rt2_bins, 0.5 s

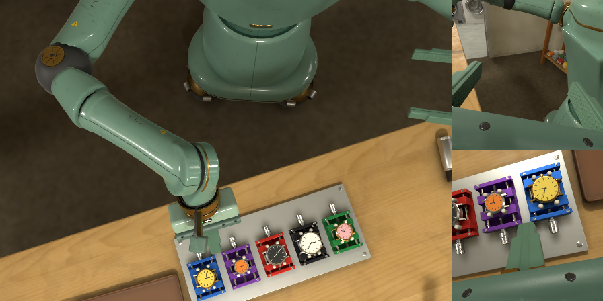R 738 -75 843, 51 19 -84, 35 -94 0, 0. L 438 265 947, -13 -98 -16, -98 15 -13, 110. Camera 754 -55 1640, -24 -1 -97, -7 100 0

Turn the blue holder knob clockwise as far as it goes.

0 136 108 122 128 128 128 255 127 129 128 128 128 128 0
